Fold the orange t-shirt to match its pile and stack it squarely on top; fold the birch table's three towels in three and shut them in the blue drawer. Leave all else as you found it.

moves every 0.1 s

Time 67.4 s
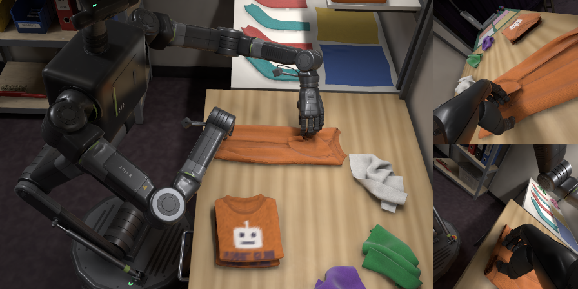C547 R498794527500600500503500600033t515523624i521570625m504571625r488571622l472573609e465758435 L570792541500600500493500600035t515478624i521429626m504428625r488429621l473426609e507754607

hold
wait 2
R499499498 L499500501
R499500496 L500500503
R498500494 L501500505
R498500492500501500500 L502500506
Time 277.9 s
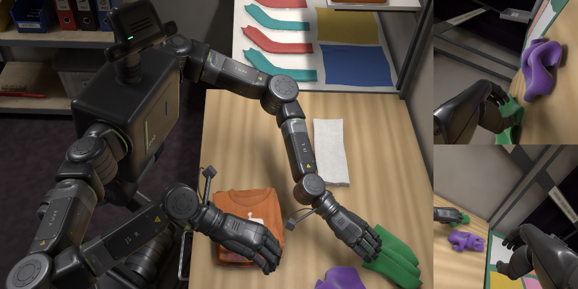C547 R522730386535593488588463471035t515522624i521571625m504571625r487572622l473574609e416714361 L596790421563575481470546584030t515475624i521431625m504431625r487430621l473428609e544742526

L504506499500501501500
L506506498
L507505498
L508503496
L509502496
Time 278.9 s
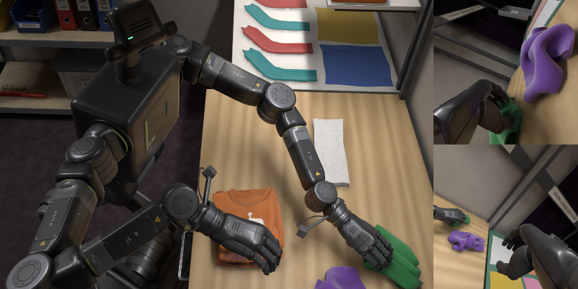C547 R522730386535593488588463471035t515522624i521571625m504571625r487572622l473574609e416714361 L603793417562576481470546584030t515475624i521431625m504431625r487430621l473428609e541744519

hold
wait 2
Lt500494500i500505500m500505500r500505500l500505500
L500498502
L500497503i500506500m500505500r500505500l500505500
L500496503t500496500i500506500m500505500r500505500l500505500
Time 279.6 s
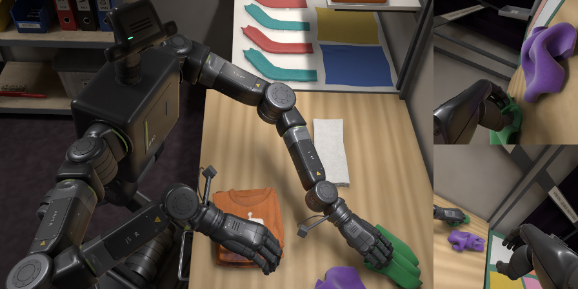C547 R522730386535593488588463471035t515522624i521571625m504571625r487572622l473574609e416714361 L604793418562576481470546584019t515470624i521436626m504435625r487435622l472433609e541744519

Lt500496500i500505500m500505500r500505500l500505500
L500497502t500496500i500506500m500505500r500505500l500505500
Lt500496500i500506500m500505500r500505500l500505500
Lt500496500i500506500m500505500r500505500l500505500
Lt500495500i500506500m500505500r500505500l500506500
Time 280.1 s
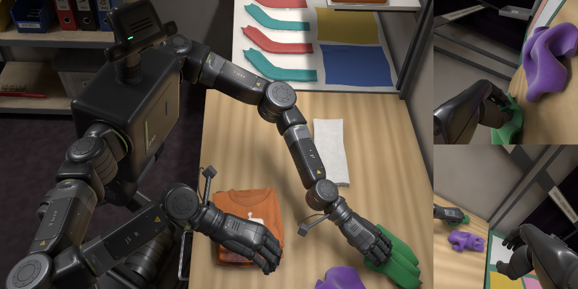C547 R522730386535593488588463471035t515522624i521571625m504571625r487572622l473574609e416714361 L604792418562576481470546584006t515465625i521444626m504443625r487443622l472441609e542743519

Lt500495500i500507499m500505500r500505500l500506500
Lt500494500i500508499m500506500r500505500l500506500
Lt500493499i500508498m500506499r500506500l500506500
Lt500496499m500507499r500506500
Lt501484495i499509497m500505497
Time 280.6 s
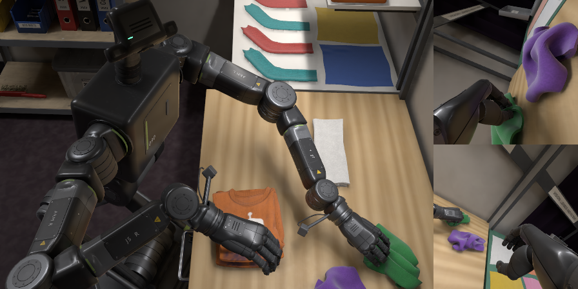C547 R522730386535593488588463471035t515522624i521571625m504571625r487572622l473574609e416714361 L604792418562576481470546584003t515466626i522448626m504448627r487451622l472450610e542743519

Lt503466486i498517493m501509495
Lt506452474i497526487m502513492
Lt508450470i498528485
Lm503514492
Li498529485
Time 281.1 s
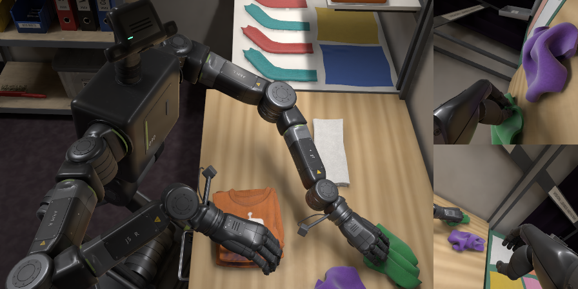C547 R522730386535593488588463471035t515522624i521571625m504571625r487572622l473574609e416714361 L604792418562576481470546584000t514462625i521448626m501449626r487453622l472451609e542743519

Lt508452471
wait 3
L500492503
L500483504e506487504
L501472505e508479507
L501465506499499499500e509476508
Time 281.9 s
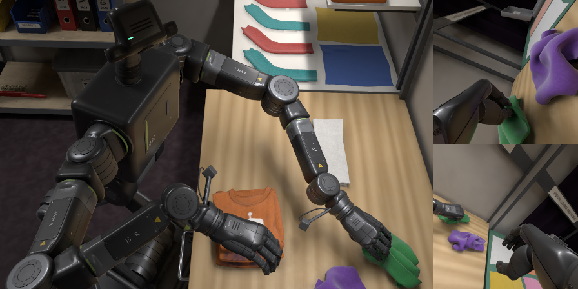C547 R522730386535593488588463471035t515522624i521571625m504571625r487572622l473574609e416714361 L604785419563575481470546584000t514461625i521447626m501449626r487453622l472451609e544739521

L502458508498499500500
L501455509497498501500
L501453510494497502500
L500454511492496503500
L501453512491496503500e505479517
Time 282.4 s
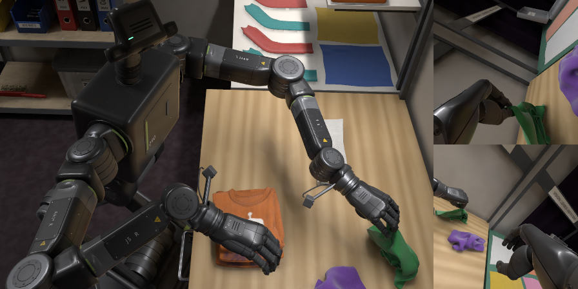C547 R522730386535593488588463471035t515522624i521571625m504571625r487572622l473574609e416714361 L605763423562575477465553578000t514461625i521447626m501448626r487453622l472451609e548728529

L501453513491496503500
L501453513491496503500
L501454513491496504500
L501454513491496503500m504515492
L500454514491496503500e501481513
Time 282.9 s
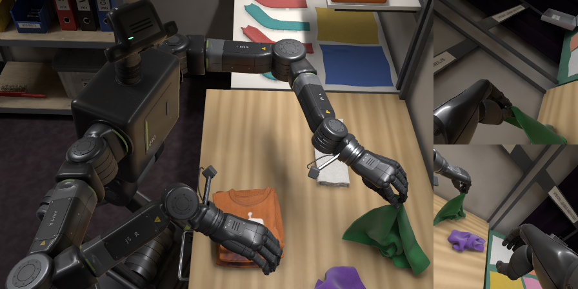C547 R522730386535593488588463471035t515522624i521571625m504571625r487572622l473574609e416714361 L606740429560574469457562566000t514461625i521448626m503448626r487453622l472451609e549719537

L498453514491497503500
L498453514491497502500
L496455514491497502500
L495455514491496502500
L494455514491496502500e498483512
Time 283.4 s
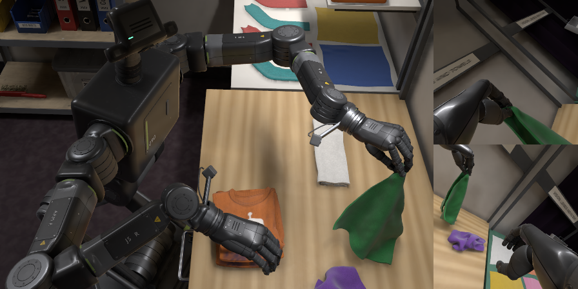C547 R522730386535593488588463471035t515522624i521571625m504571625r487572622l473574609e416714361 L604717435559571461451569553000t514461625i522448626m504448626r487453622l472451609e549711544

L493455514491497501500
L493457514492497501500
L494462513493497502500
L495470511494498501500
L496479508495498501500
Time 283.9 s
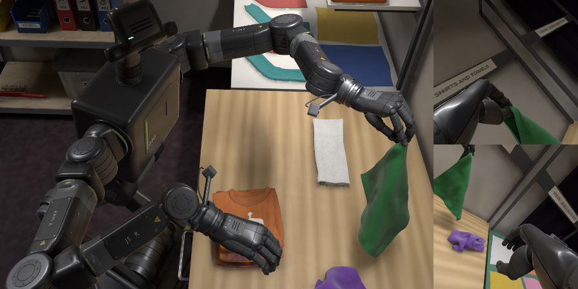C547 R522730386535593488588463471035t515522624i521571625m504571625r487572622l473574609e416714361 L601699440559567455448574542000t514461625i522448626m504448627r487453622l472451609e548705548

L497488505
hold
hold
hold
L500499502
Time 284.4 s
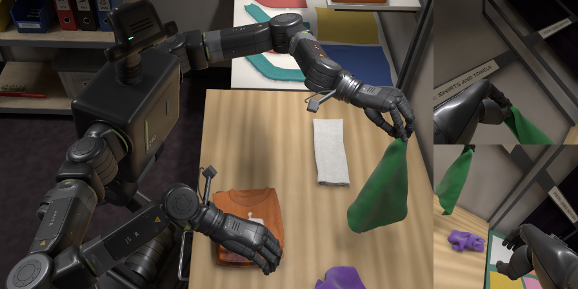C547 R522730386535593488588463471035t515522624i521571625m504571625r487572622l473574609e416714361 L601697441559567455447574540000t514461625i522448626m504448627r487453622l472451609e548704549

hold
hold
hold
hold
hold
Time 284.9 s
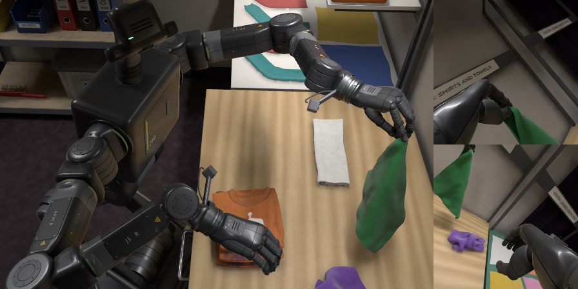C547 R522730386535593488588463471035t515522624i521571625m504571625r487572622l473574609e416714361 L601697441559567455447574540000t514461625i522448626m504448627r487453622l472451609e548704549

hold
hold
hold
hold
hold
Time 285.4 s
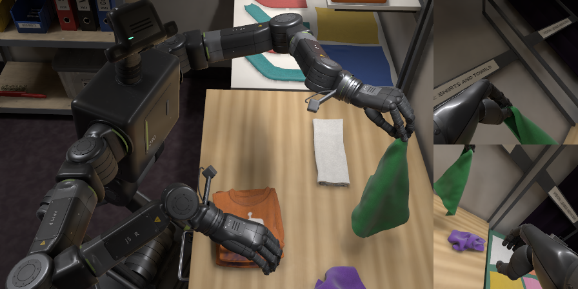C547 R522730386535593488588463471035t515522624i521571625m504571625r487572622l473574609e416714361 L601697441559567455447574540000t514461625i522448626m504448627r487453622l472451609e548704549

hold
hold
hold
hold
hold
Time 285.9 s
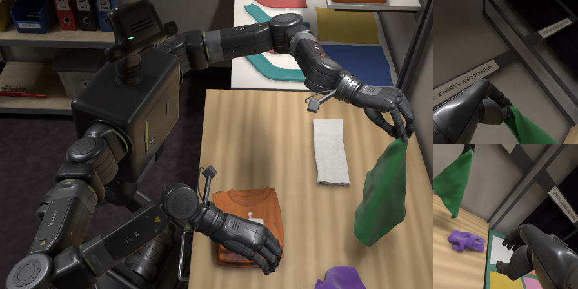C547 R522730386535593488588463471035t515522624i521571625m504571625r487572622l473574609e416714361 L601697441559567455447574540000t514461625i522448626m504448627r487453622l472451609e548704549

hold
hold
hold
hold
hold
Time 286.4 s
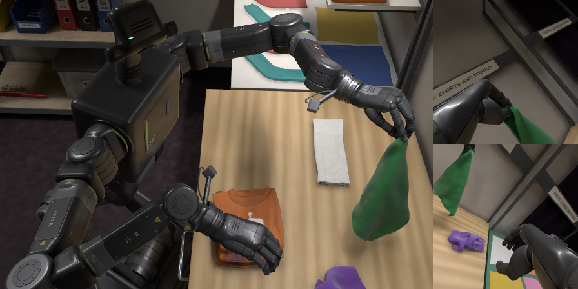C547 R522730386535593488588463471035t515522624i521571625m504571625r487572622l473574609e416714361 L601697441559567455447574540000t514461625i522448626m504448627r487453622l472451609e548704549

hold
hold
hold
hold
hold
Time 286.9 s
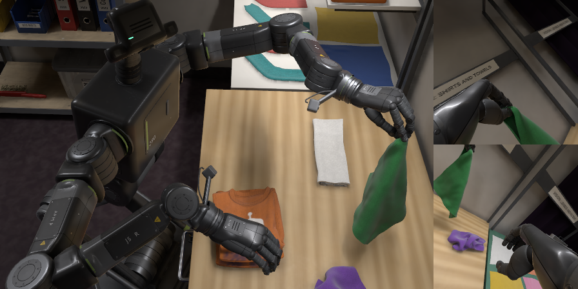C547 R522730386535593488588463471035t515522624i521571625m504571625r487572622l473574609e416714361 L601697441559567455447574540000t514461625i522448626m504448627r487453622l472451609e548704549

hold
hold
hold
hold
hold
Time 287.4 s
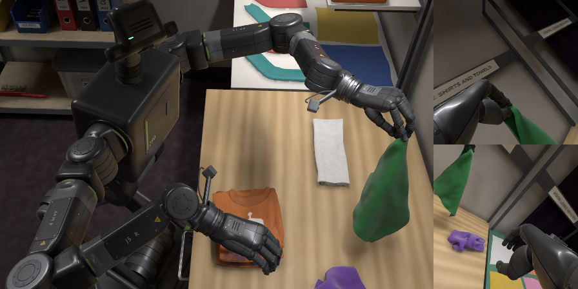C547 R522730386535593488588463471035t515522624i521571625m504571625r487572622l473574609e416714361 L601697441559567455447574540000t514461625i522448626m504448627r487453622l472451609e548704549

hold
hold
hold
hold
hold
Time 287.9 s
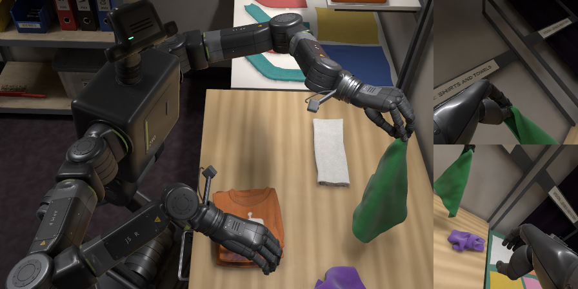C547 R522730386535593488588463471035t515522624i521571625m504571625r487572622l473574609e416714361 L601697441559567455447574540000t514461625i522448626m504448627r487453622l472451609e548704549

hold
hold
hold
hold
hold
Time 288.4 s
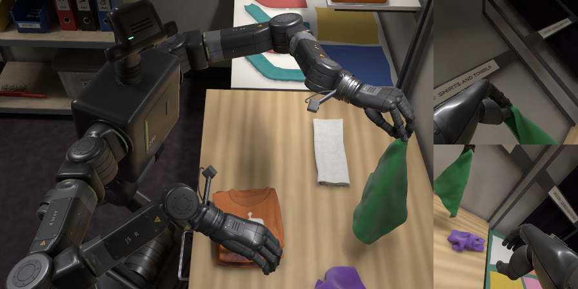C547 R522730386535593488588463471035t515522624i521571625m504571625r487572622l473574609e416714361 L601697441559567455447574540000t514461625i522448626m504448627r487453622l472451609e548704549

hold
hold
hold
hold
hold
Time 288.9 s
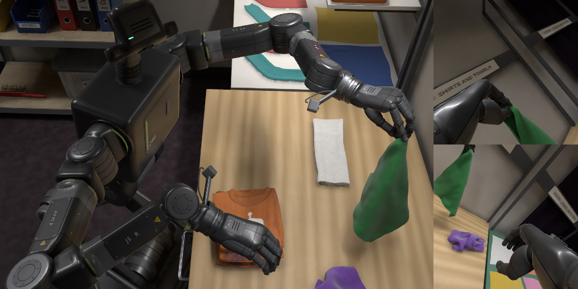C547 R522730386535593488588463471035t515522624i521571625m504571625r487572622l473574609e416714361 L601697441559567455447574540000t514461625i522448626m504448627r487453622l472451609e548704549

hold
hold
hold
hold
hold
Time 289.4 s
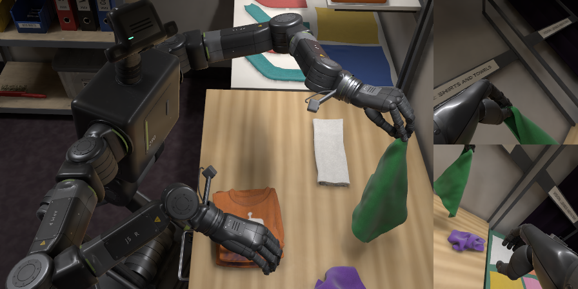C547 R522730386535593488588463471035t515522624i521571625m504571625r487572622l473574609e416714361 L601697441559567455447574540000t514461625i522448626m504448627r487453622l472451609e548704549

hold
hold
hold
hold
hold
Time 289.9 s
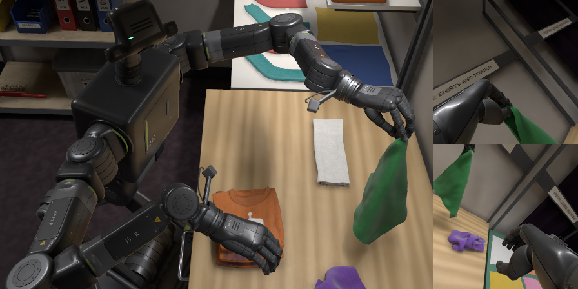C547 R522730386535593488588463471035t515522624i521571625m504571625r487572622l473574609e416714361 L601697441559567455447574540000t514461625i522448626m504448627r487453622l472451609e548704549

hold
hold
hold
hold
hold
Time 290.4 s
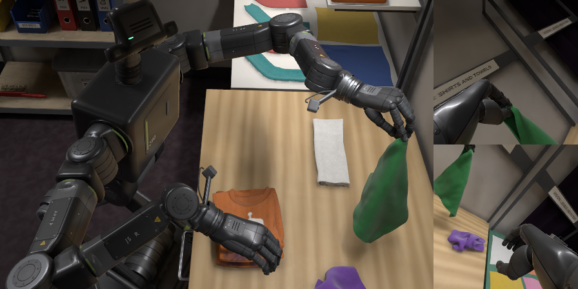C547 R522730386535593488588463471035t515522624i521571625m504571625r487572622l473574609e416714361 L601697441559567455447574540000t514461625i522448626m504448627r487453622l472451609e548704549

hold
hold
hold
B498501501
B492504506
B483509514
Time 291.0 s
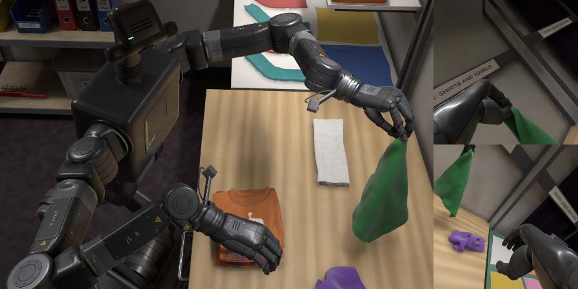C547 R522731387535593489588463471035t515522624i521571625m504571625r487572622l473574609e416714362 L601698442559567456446574540000t514461625i522448626m504448627r487453622l472451609e547704551

B472515522
B462520529
B454523534
B448526539
B444528542
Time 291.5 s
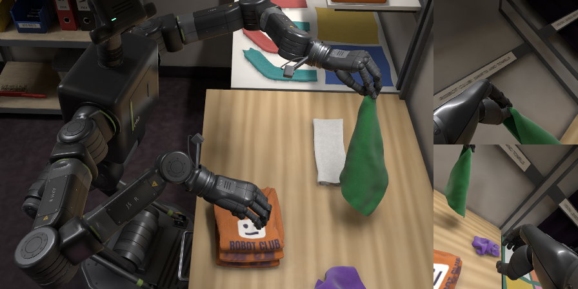C547 R518730416537593492591463482035t515522624i521571625m504571625r487572622l473574609e415714378 L589697480564567462442575533000t514461625i522448626m504448627r487453622l472451609e524704581

B442529544
B442529544
B445527542
B448525539
B455523534
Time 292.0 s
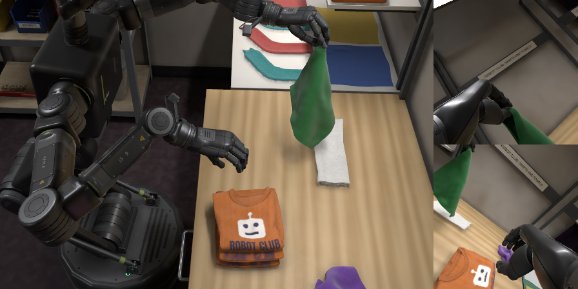C547 R506730454537593498593463497035t515522624i521571625m504571625r487572622l473574609e411714400 L566697529570567473438575524000t514461625i522448626m504447627r487453622l472451609e486704617

B462520529
B472515522
B481510515
B492504506
hold
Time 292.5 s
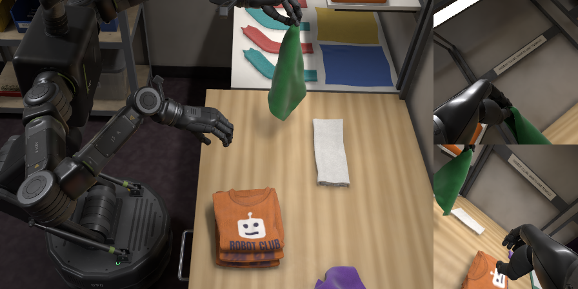C547 R498730471538593501593462503035t515522624i521571625m504571625r487572622l473574609e408714410 L553696550571566478436575519000t514461625i521448626m504447627r487453622l472451609e467704632

hold
hold
hold
hold
hold
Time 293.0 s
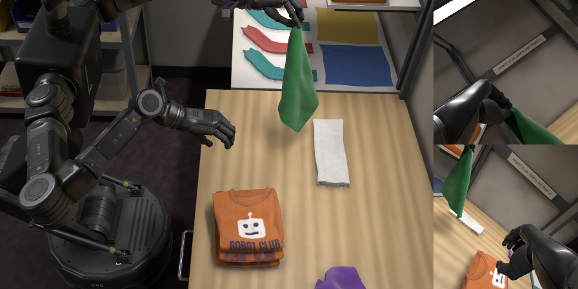C547 R499730470537593501593463503035t515522624i521571625m504571625r487572622l473574609e408714410 L554697549571567478436574519000t514461625i521448626m504447627r487453622l472451609e467704632

hold
hold
hold
hold
hold
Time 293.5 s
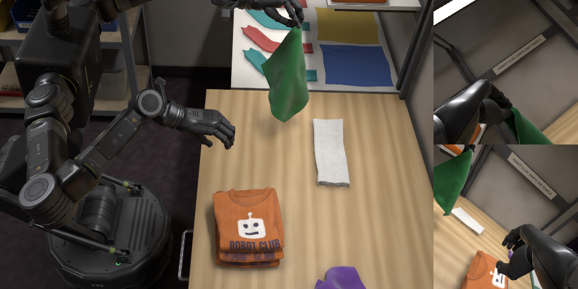C547 R499731470537593501593463503035t515522624i521571625m504571625r487572622l473574609e408714410 L554697549571567478436574519000t514461625i521448626m504447627r487453622l472451609e467704632

hold
hold
hold
hold
hold
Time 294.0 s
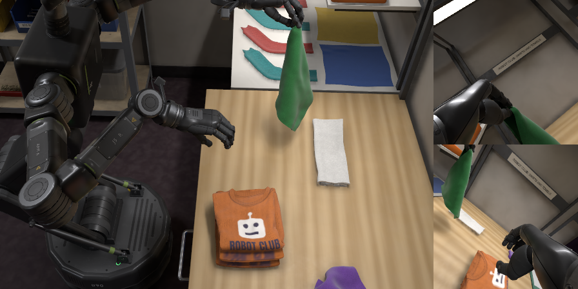C547 R499730470537593501593463503035t515522624i521571625m504571625r487572622l473574609e408714410 L554697549571567478436574519000t514461625i521448626m504447627r487453622l472451609e467704632

R498500502500499499500 L496499502500499502500
R497501503500498498500 L494499502500499504500
R495502505501497498500 L490499502501499505500
R494503506501496497500 L488499503501498507500
R494504507501495496500 L485500504502497509500m501516491
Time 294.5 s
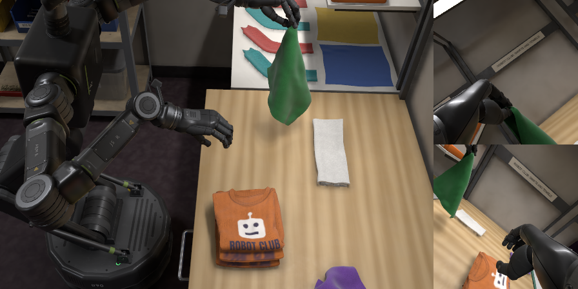C547 R498732471540592504591460506035t515522624i521571625m504571625r487572622l473574609e406715409 L551698550567572480431570519000t514461625i521448626m504447627r487453622l472451609e467702632

R494505507501494495500 L484500504502497510500
R493505507502494495500 L484500504502498511500
R493505508502494496500 L484500504502498511500
R493505508501494496500 L484500504502497511500
R493505508501494495500 L484501504502497511500
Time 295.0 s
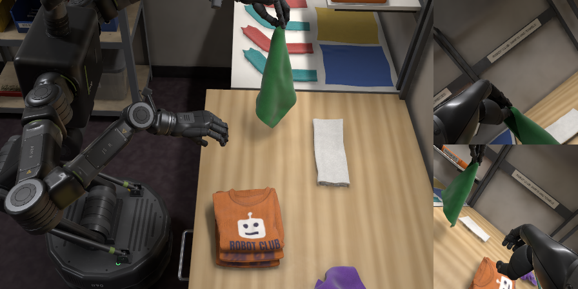C547 R496734475546588510587453515035t515522624i521571625m504571625r487572622l473574609e400717408 L543699551553583485419555518000t513461625i521448626m503447627r487453622l472451609e466697632

R493506508501494495500 L484500504502497511500e497486496
R493505508502493495500 L484500504502497511500
R493505508502493496500 L484500504501497510500
R493504507501494496500 L484500504501497510500
R493505508501494496500 L484500505502497511500
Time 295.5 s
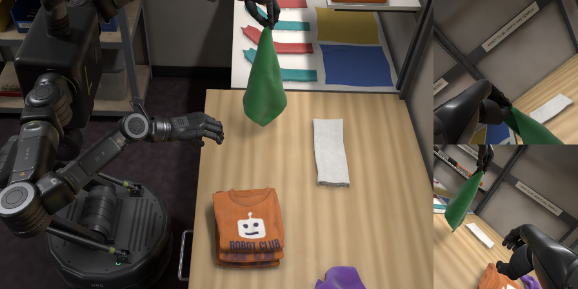C547 R493738478551584518581446523035t515522624i521571625m504571625r487572622l473574609e394719407 L535700553538592490409539515000t513461625i521448626m502447627r487453622l472451609e464692630

R493505508501494495500 L485500505502497511500
R493505508502494495500 L485501504502498511500
R493506507502494495500 L484500504502498511500
R494506507501494496500 L484500504502497511500
R493505507501494496500 L484501504502497511500
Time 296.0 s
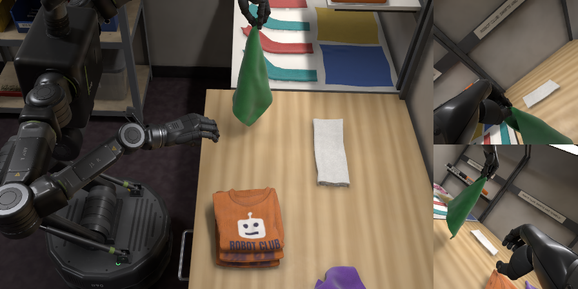C547 R490741482556579525574439529035t515522624i521571625m504571625r487572622l473574609e389720407 L527701555520598495403521512000t513461625i521448626m502447627r487453622l472451609e464689628

R493505508501494495500 L485502504502497511500
R494505508502494495500 L485501504502497510500
R494506508502494496500 L485501504502497510500
R494505507501494496500 L485501504502497511500
R494505507501494496500 L486501504501498510500
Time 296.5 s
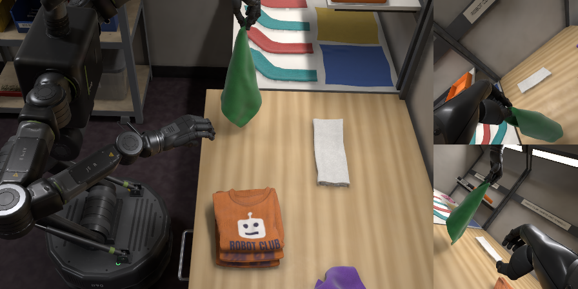C547 R487744486559574533565433535035t515522624i521571625m504571625r487572622l473574609e386720407 L519702556502600499400503507000t513461625i521448626m502447627r487453622l472451609e464687625

R494505507501495496500 L487500504501498509500
R495504506501496497500 L490501503501498507500
R496502505501497498500 L492500502501499505500
L496500502501499503500
Le498496500
